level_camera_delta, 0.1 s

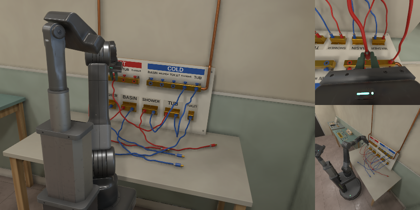R -243 361 1443, 4 86 50, -100 0 8, 16. Base. Camera 1531, 2 34 94, 100 -6 0

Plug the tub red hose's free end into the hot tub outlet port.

R514522537501514499484 B500500500
